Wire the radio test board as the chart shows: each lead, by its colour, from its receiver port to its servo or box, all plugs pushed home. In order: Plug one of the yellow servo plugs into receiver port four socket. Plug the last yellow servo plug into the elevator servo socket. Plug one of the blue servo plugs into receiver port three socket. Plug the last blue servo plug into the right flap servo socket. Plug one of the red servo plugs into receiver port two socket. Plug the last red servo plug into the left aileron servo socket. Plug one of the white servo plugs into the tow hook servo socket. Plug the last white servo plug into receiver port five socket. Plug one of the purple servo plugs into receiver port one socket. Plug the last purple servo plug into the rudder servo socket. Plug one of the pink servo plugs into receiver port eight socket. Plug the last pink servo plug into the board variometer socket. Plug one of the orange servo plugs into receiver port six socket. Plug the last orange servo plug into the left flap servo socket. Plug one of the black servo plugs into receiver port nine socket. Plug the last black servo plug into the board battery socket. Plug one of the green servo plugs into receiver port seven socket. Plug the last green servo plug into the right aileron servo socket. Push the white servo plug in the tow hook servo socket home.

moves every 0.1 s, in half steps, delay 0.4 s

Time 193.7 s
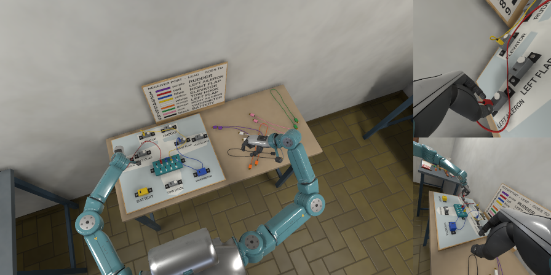C564 R549778366472595487415482550015t515526625i515568626m506544574e607774307 L386821375482598494532500405010t517470624i515435625m507456566e382768284

hold
hold
Lm500499501
hold
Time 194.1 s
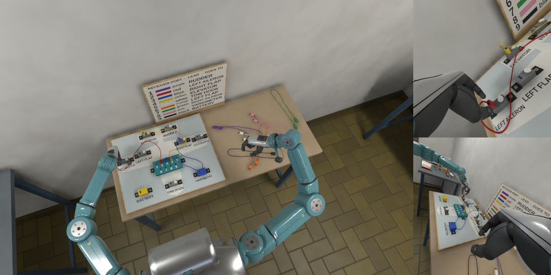C564 R549778366472595487415482550015t515526625i515568626m506544574e607774307 L386819375500600500533500406012t516472624i515434625m506457572e379768280

Lt500496500i500502500
L501502498t499494499i500507500
L500502496t500494500i500504500
Lt500495500i500505500
Lt500496500i500505500
Lt500497499i500504499
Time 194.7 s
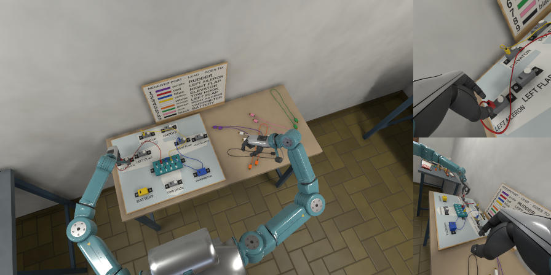C564 R549778366472595487415482550015t515526625i515568626m506544574e607774307 L386819375500600500533500405012t515472625i515434625m506457574e379768280

Lt502484494i503517494m500500498
L500502500t500496499i500504499m500500501
L500506500t501488496i502511496m500500498
L502508501t500495499i501505499m500500497
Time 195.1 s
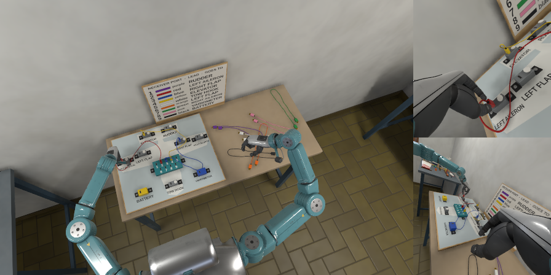C564 R549778366472595487415482550015t515526625i515568626m506544574e607774307 L386819375500600500533500406002t515465624i516441626m506456574e378768280

L500510500t500497499i500503499
L500514500496500500500
L500518500t500496499i501504499m500500499
L499522497500500500500t500495499i501505499m500500498
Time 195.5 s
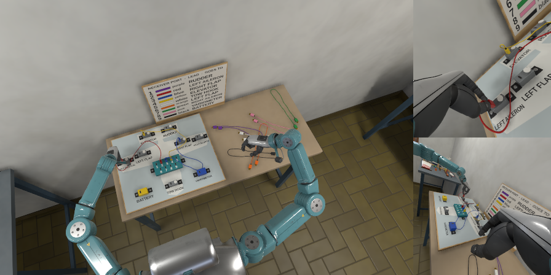C564 R549778366472595487415482550015t515526625i515568626m506544574e607774307 L386819375500600500533500405000t516461623i516446624m506456574e378768280

L499524494503500502500t500494498i501506498m500500497
L495528497497500501500t500492498i501507498m500500497
L496530500491498499500t500491497i501508497m500500497
L497532498t500492498i501507498m500500497
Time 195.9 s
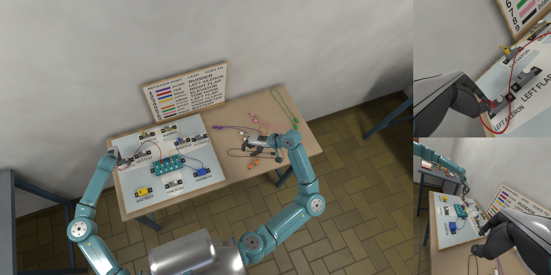C564 R549778366472595487415482550015t515526625i515568626m506544574e607774307 L386819375500600500533500405000t516461623i517446624m506456570e379769280

L499526494498500499500t500494498i501505498m500500497
L499522494t500496499i501504499
L498516496497500501500t500497499i500502499m500499499
L499512497t500498500i500502500
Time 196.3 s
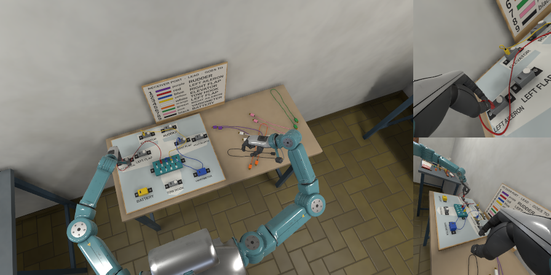C564 R549778366472595487415482550015t515526625i515568626m507544574e607774307 L386820375500600500533500406000t516461623i517446624m506456567e379769281

L498508499t500499500m500500502
Li500502500
Lt500499500m500501503
Lt500499500i500501500
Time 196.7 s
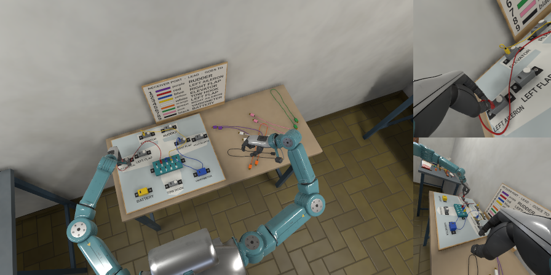C564 R549778366472595487415482550015t515526625i515568626m507544574e607774307 L386820375500600501533501406000t516461623i517446624m506456564e379769280

Lm500500503
R499498502499502502500 L501506498t499500500m500500502
R500486507493512507500 L501504498t500503500i500497500m500500502
R502474515486524515500 L498500499t500509500i499492500m500501503
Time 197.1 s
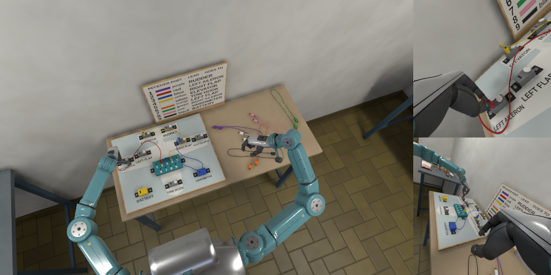C564 R549778366472595487415482550015t515526625i515568626m506544574e607774307 L386820375500600500533500406000t515461624i516445625m506456567e379769280

R501482524482528517500 L498496499t500512500i499488500m500501504
R503500530482530517500 L500490500t500511500i499489500
R500516533482530517500 L500480500m500500502
R502522534482530517500 L501468498m500499502
R501528536482530517500 L499448494
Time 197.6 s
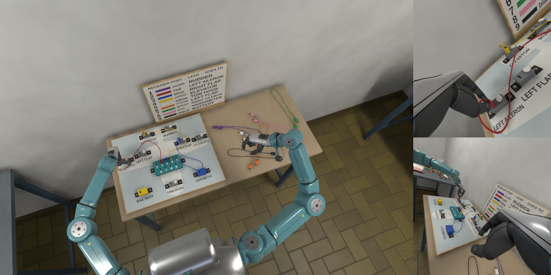C564 R549775368466593485421480559015t515526625i515568626m506544574e607774307 L386820375500600500533500406000t515464624i516443625m506456570e379769280

R500534538482530517500 L497430486500502500500
R502538539482530517500 L491418469502510497500e475462465
R501540540484530518500 L483418447504518493500e456468442
R500540542484530518500 L477430424506526490500e443480422
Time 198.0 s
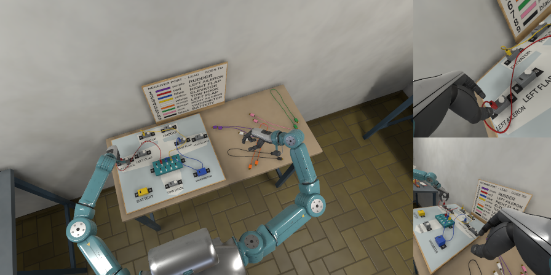C564 R548777376448584482441481579015t515526625i515568626m506544574e608775305 L386815375500600500533500406015t515474624i515432625m507457574e379766280

R499544544483528515500 L475444411506530487500
R499546544483528515500 L472458405506532487500
R498550548482530517500 L471468402508534486500
R498550556482530517500 L471476399508534486500
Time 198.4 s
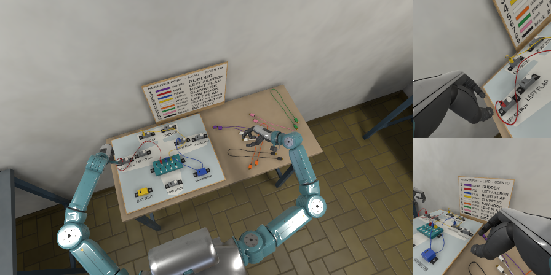C564 R548784383436575484460485590015t515526625i515568626m506544574e609776305 L384800368502600502526501404016t515475624i515432625m507456574e373760273

R497548554485528517500 L470478397506532487500
R498530534492518509500 L469482396505530489500
R500512512 L470482397506530487500
R500500500500502500500 L470480397506528487500
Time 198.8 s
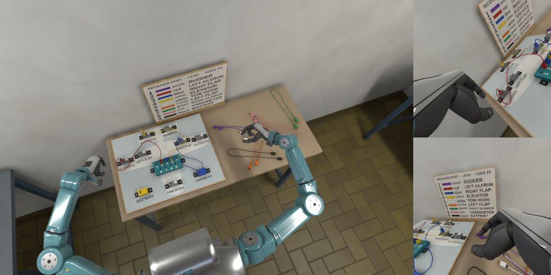C564 R548793393424564490482494598015t515526625i515568626m506544574e608779306 L378789349512599506504506400016t515475624i515432625m507456574e361762253

L470478397505526489500
L471474399504524490500
L473470408503522492500
L484480443
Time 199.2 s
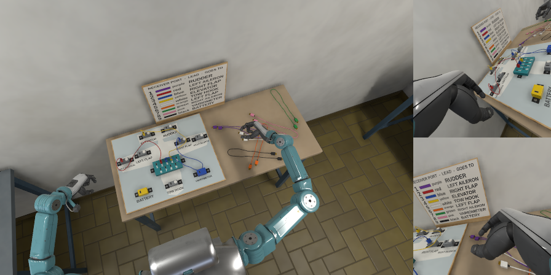C564 R547800401418557496495500600015t515526625i515568626m506544574e605783309 L372785327521597508482512402016t515475624i515432625m507456574e356766233

L494494480501504498500
L498500499
hold
B500499500
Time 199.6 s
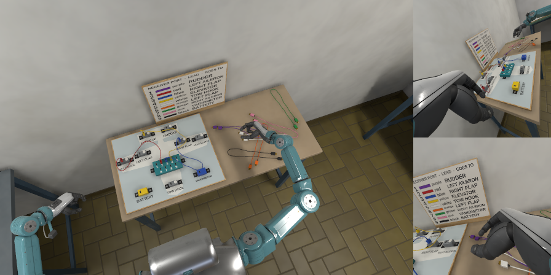C564 R547800401418557497496500600015t515526625i515568626m506544574e605783309 L366779305529595507466517407016t515475624i515432625m507456574e356768218

B500490500
B501475500
B501461500
B501453500
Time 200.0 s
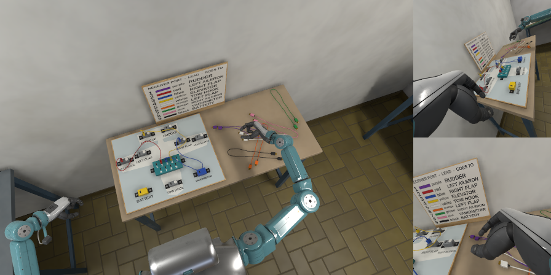C564 R547800401418557497496500600015t515526625i515568626m506544574e606782309 L365778303530595507465518408016t515475624i515432625m507456574e356768217

B501455500
B501465500
B500482500
hold
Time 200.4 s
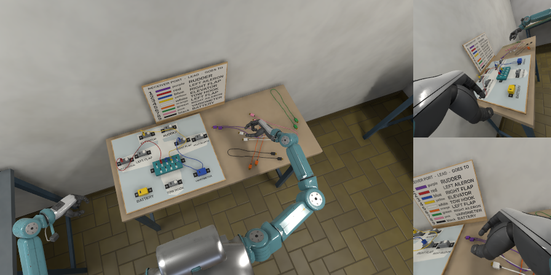C564 R559800405418557497496500600015t515526625i515568626m507544574e620782314 L377778307530595507465518408016t515475624i515432625m507456574e370768222

hold
hold
hold
hold
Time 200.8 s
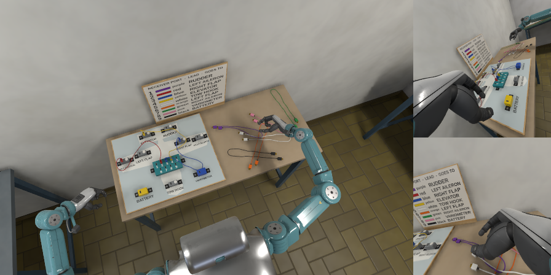C564 R572800410418557497496500600015t515526625i515568626m506544574e629782317 L390778312530595507465517408016t515475624i515432625m507456574e379768226

hold
hold
hold
R499544497500502500500
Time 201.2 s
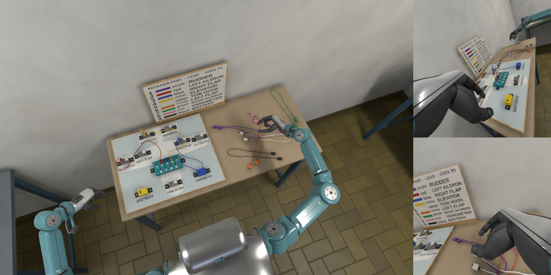C564 R570800409418557497496500600015t515526625i515568626m506544574e628783317 L388778311530595507465518408016t515475624i515432625m507456574e379768225

R497588493500506500500
R496608491500508500500
R498602492500508500500
R499588494500506500500
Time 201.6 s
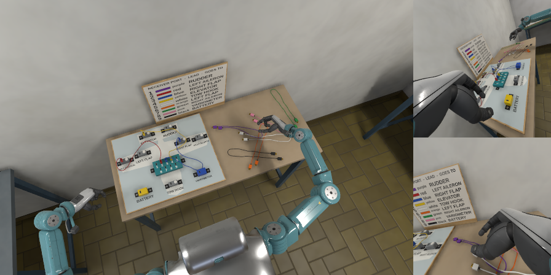C564 R570800410418557497496500600015t515526625i515568626m506544574e629783317 L388778311530595507465518408016t515475624i515432625m507456574e379768226

R499568497500504500500
R499538497
R501514498
hold
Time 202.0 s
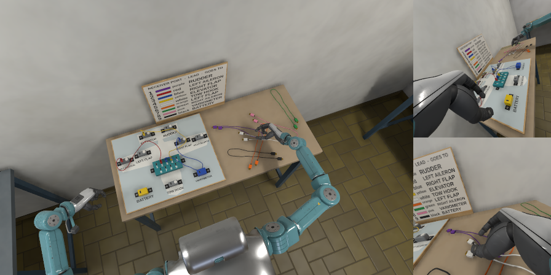C564 R570822408418557501501500600015t515526625i515568626m506544574e629789314 L388778311530595507465518408016t515475624i515432625m507456574e379768226

R500500500
hold
hold
hold
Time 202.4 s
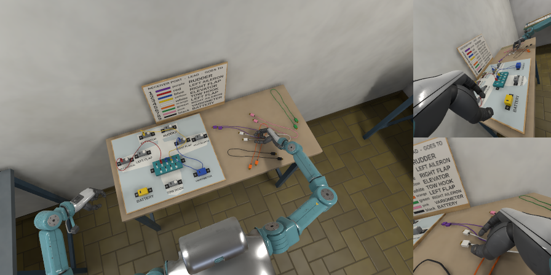C564 R570829408418557502502500600015t515526625i515568626m506544574e629791314 L388778311530595507465518408016t515475624i515432625m507456574e379768226

hold
R498500499
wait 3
R480504502
R460508503
R455512505
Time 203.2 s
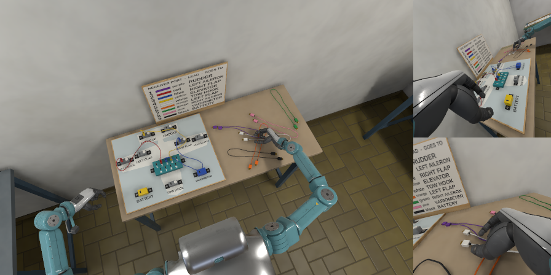C564 R569829407418557502502500600015t515526625i515568626m506544574e629791314 L388778311530595507465518408016t515475624i515432625m507456574e379768226

R463518503500498500500
R473520502
R483522501
R490522501
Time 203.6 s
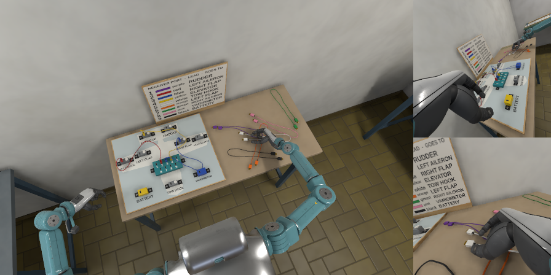C564 R563831408418557502502500600015t515526625i515568626m506544574e627792316 L388778311530595507465518408016t515475624i515432625m507456574e379768226

R496520500
R497510501
hold
hold
